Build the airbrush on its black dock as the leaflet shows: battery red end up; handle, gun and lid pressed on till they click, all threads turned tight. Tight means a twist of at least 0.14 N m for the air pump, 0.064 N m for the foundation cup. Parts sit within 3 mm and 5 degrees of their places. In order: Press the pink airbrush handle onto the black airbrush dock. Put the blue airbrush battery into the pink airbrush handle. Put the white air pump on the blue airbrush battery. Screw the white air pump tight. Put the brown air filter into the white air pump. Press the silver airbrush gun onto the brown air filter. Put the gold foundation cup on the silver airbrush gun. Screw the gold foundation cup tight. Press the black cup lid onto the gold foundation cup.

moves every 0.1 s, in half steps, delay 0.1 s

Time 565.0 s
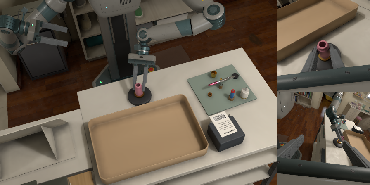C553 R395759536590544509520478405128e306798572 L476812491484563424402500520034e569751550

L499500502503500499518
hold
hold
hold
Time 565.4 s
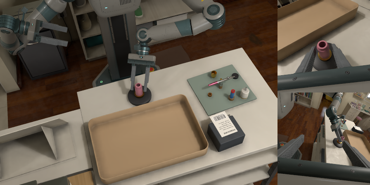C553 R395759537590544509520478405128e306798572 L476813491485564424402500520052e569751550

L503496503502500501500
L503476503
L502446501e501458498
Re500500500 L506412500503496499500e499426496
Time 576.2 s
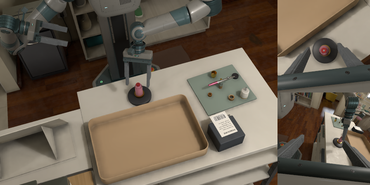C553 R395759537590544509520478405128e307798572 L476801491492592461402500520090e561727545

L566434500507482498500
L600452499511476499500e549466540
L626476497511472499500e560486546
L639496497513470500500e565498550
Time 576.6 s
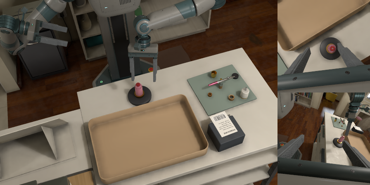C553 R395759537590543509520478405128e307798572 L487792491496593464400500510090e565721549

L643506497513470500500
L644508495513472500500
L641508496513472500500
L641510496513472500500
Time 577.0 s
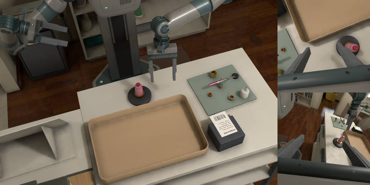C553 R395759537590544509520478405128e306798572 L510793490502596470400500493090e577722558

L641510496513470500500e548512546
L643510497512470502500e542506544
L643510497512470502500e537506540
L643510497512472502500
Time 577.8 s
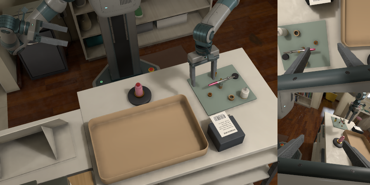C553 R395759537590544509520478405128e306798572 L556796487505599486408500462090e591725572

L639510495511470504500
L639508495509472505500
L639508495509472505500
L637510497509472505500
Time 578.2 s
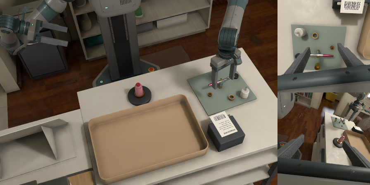C553 R395759537590544509520478405128e306798572 L578798486504600493415500447090e593728574

L635510496509472505500
L616514496507476505500
L584522497505482504500
L551524501504488501500
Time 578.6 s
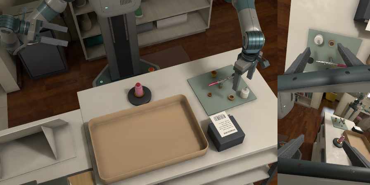C553 R395759537590544509520478405128e306798572 L599800485500600499424499435090e591731571

hold
L508506501
hold
hold
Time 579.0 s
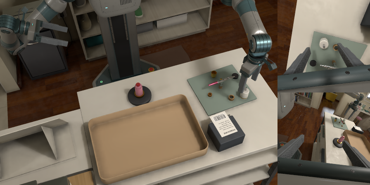C553 R395759537590544509520478405128e306798572 L604803485500600500427500432090e590733569

hold
L499522502
L499546504
L499570504
L499576502498500499500
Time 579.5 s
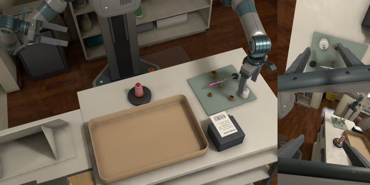C553 R395759537590544509520478405128e306798572 L604806485500600500427500432090e590735569

L499574502
Re501498496 L499560502e494526492
L499540502
hold
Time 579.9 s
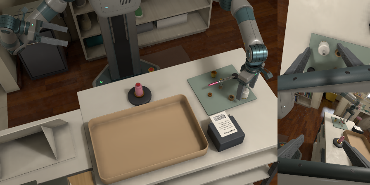C553 R395759537590544509520478405128e306798572 L604818485500600500427500432090e590741569

hold
hold
hold
L501498504500500500460
L501498504500500500460
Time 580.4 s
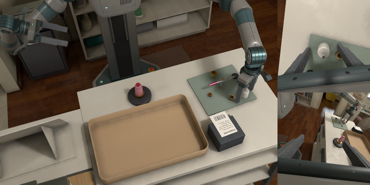C553 R395759537590544509520478405128e307798572 L604821485500600500427500432090e589741568

L501498503500500500460
L499498502500500500460
L499498502500500500462
hold
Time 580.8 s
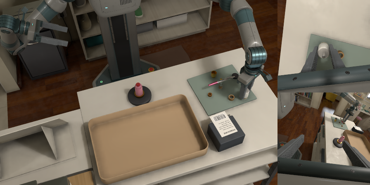C553 R395759537590544509520478405128e307798572 L604821485500600500427500432035e589741568

L497482503500498500500
L495454502500496500500
L478424503500490500500
L451404506500486500500
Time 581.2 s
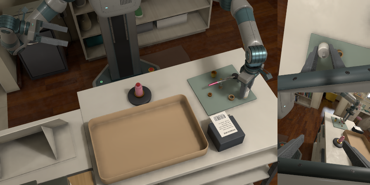C553 R395759536590544509520478405128e307798572 L603818485500600500428500431035e590740569

L416410509500482500500
L389432510500480500500
L371456512499480502500
L362474514501478503500
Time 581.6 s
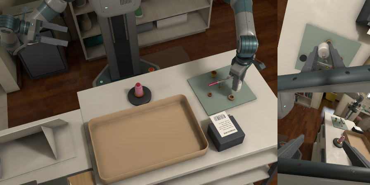C553 R395759537590544509520478405128e307798572 L590804485501600499435500424035e591733571

L358480512501478503500
L356482513501478503500
L356482513502480501500e473482469
L356482513500480500500e468478465
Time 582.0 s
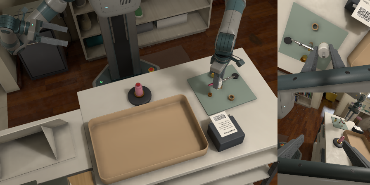C553 R395759537590544509520478405128e307798572 L567801487501600499445500417035e590730570

L356482512500480500500e461478459
L358484512499478502500e459482458
L358482512501478503500e452482454
L358482512501478503500
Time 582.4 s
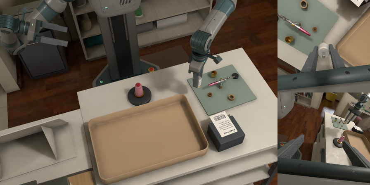C553 R395759537590544509520478405128e307798572 L544799489501600499455500411035e585726565

L358482512501480503500
L358484514500480500500
L358484514500480500500
L358482514500478500500
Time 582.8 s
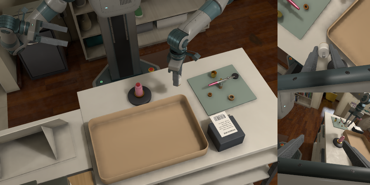C553 R395759537590544509520478405128e307798572 L520796490501600500466500406035e576723557

L358482512499478502500
L358482512499478502500
L360482513499480502500e410480450
L363482512499480502500e404478452
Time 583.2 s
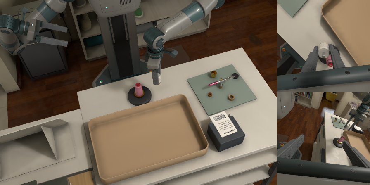C553 R395759537590544509520478405128e307798572 L497794492501600500478500402035e563720548

L384494511500482500500
L415512508
L451522506499492502500
L477516505
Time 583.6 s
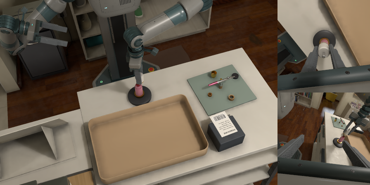C553 R395759537590544509520478405128e307798572 L478794493501600500487500401035e549717541

L494508504499498502500
hold
hold
hold
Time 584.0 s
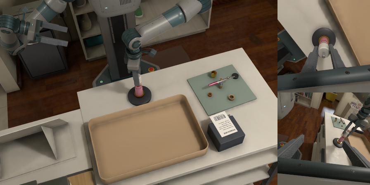C553 R395759537590544509520478405128e306798572 L477796493500600500488500401035e548718540

hold
L504500501
L504504501
L504508501
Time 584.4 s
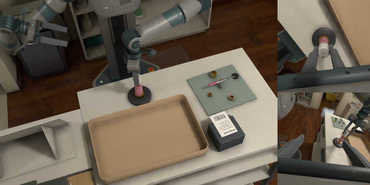C553 R395759537590544509520478405128e306798572 L477796493500600500488500401035e547719540

L502512501
L502512501
L501512503
L501512503
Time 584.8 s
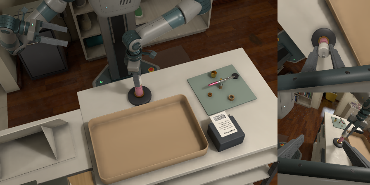C553 R395759537590544509520478405128e307798572 L477798493500600500488500401035e547720539

L501512503
L501514503
L501514503
L501514503
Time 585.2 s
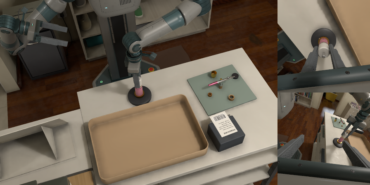C553 R395759537590544509520478405128e307798572 L477800493500600500488500401035e547721539

L501512503
L501498503
hold
hold
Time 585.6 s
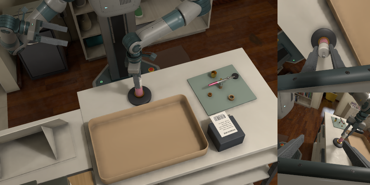C553 R395759537590544509520478405128e307798572 L477801493500600500488500401035e547722539

hold
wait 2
L501498503500544500500
L501500503500588500500
L501500503500622500500
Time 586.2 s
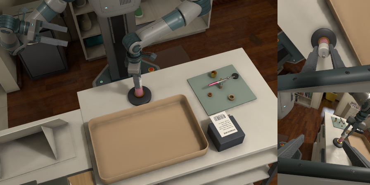C553 R395759537590544509520478405128e307798572 L477801493500600500484500401035e547722539

L501500503500634500500
L501500503500640500500
L501500503500640500500
L501500503500640500500
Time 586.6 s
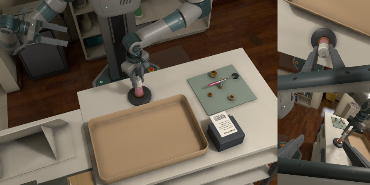C553 R395759537590544509520478405128e307798572 L477801493500600500423500436035e548725539

L501500503500640500500
L501500503500640500500
L501500503500640500500e497512497
L501500503500640500500
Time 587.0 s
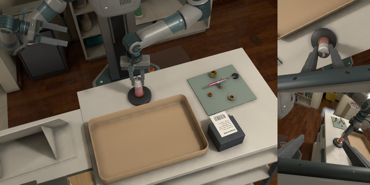C553 R395759537590544509520478405128e307798572 L477801493500600500401500510035e549728539

L501500503500640500500
L501500503500640500500
L501500503500640500500
L503500503500640500500
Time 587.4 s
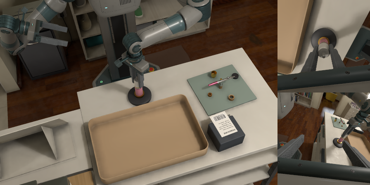C553 R395759537590544509520478405128e307798572 L477801493500600500437500578035e549729538

L503500503500640500500
L501500503500640500500
L501500503500640500500e496504499
L502500501500642500500
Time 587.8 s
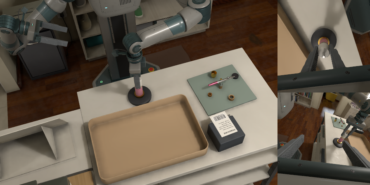C553 R395759537590544509520478405128e307798572 L477801493500600500511500599035e549732538

L502500501500642500500
L502500501498640499500
L502500501498640499500
L502500501498640499500
